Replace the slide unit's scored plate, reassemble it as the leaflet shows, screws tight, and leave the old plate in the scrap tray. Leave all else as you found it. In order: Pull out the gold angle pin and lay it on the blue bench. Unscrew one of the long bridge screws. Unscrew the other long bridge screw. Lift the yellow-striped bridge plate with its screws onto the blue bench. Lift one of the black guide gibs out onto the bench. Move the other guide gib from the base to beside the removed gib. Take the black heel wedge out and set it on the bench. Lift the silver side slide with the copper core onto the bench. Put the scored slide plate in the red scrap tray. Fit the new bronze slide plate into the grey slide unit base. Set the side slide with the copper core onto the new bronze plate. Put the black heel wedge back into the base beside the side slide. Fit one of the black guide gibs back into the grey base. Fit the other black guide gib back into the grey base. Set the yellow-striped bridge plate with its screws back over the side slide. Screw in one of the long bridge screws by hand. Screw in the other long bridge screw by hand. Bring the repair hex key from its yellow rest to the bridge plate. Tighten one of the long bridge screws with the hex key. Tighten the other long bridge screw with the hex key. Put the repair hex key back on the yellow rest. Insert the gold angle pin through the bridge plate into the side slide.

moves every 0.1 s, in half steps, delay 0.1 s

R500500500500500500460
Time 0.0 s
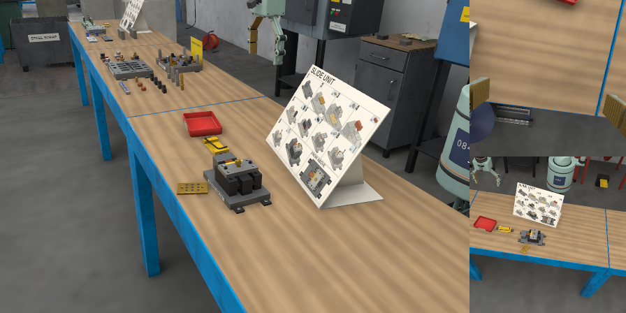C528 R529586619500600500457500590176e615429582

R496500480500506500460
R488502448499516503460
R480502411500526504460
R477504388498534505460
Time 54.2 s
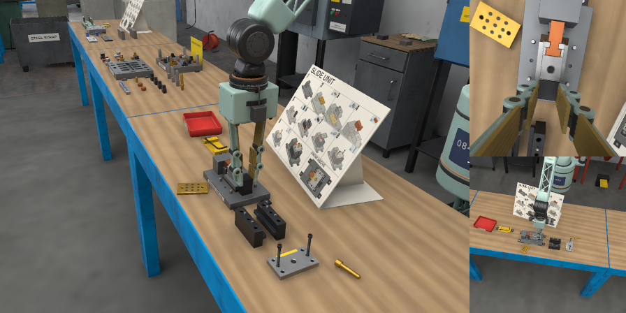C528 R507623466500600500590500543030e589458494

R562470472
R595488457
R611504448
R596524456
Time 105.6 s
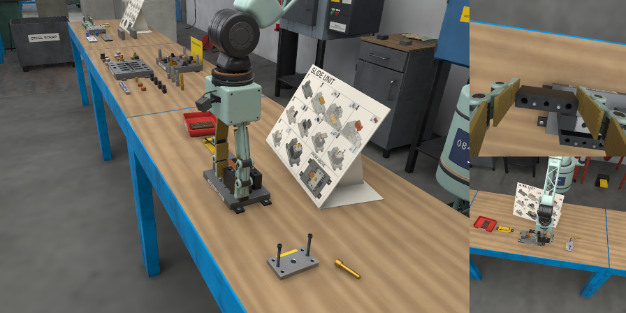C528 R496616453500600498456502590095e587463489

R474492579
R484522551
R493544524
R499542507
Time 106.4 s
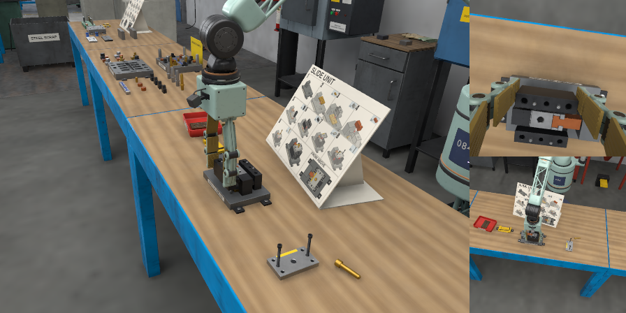C528 R490623471499600500457500590095e581467498

hold
hold
R503494501501500497500
R505494502503500496500
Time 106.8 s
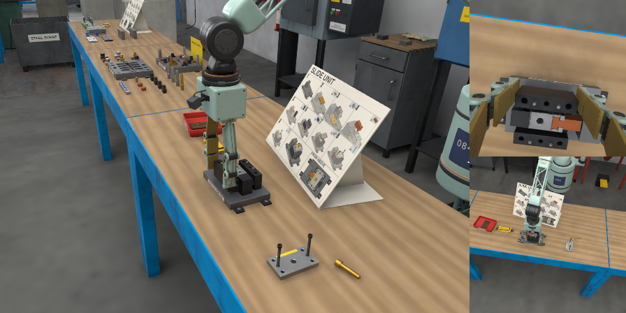C528 R490623471499600499457500590095e581467498

hold
R503498501
R501506502
R501512502
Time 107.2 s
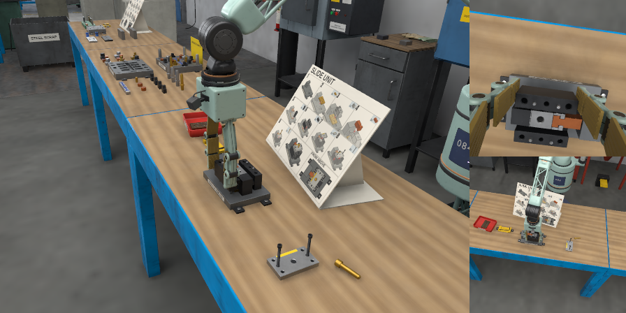C528 R491623471501600500457500590095e581468498

R500514500
R502512499
hold
hold
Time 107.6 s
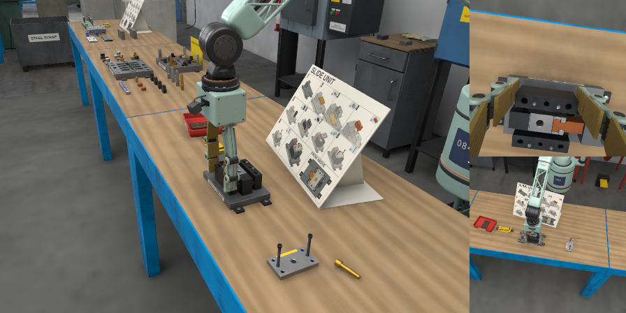C528 R491627471500600500457500590095e580470498

hold
R500502500500500500513
hold
hold
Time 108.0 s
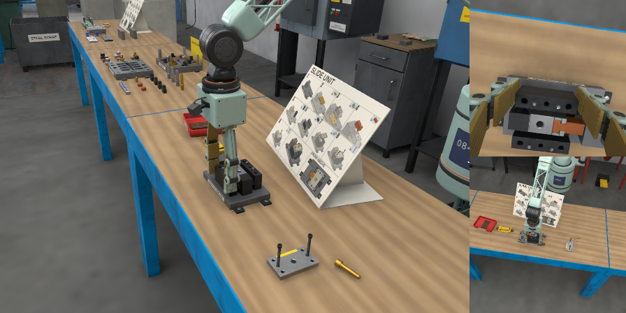C528 R491627471500600500457500590095e580470498

hold
R500494500
R500464500
R504432498500500500481
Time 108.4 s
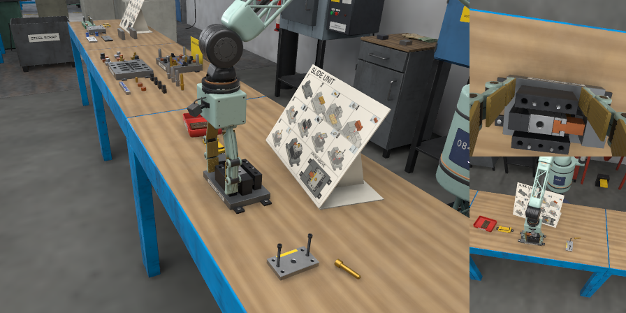C528 R491627471501600500457500590109e580470498

R511418483
R522428461
R538456430
R553480408
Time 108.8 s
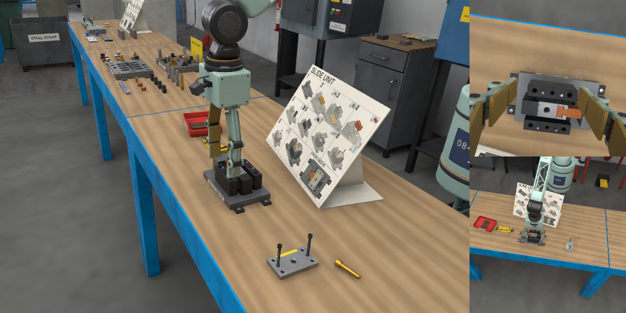C528 R493612467500600500457500590097e586461497

R561498393
R563498392
R561494393
R561498393
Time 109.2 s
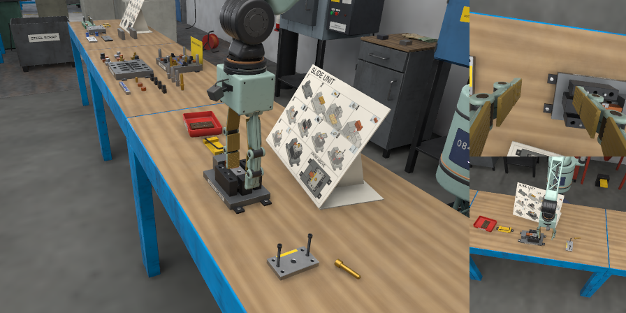C528 R505609447500600501457499590090e594457485

R561498393
R561496393497500499500
R561494393
R560498396
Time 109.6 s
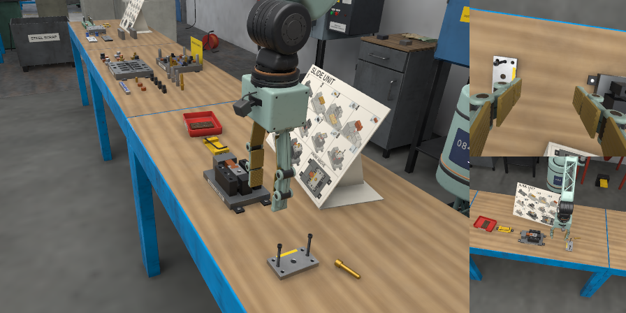C528 R518609424500600501457499590090e601455472

R550512415
R535528438
R518536466
R509534486
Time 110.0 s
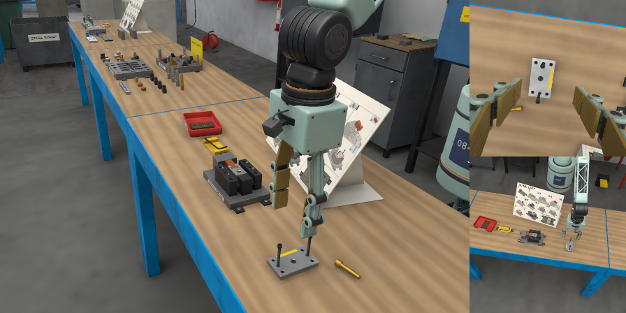C528 R529611406499600501457499590090e607457461

R501520497
R500506500
hold
hold
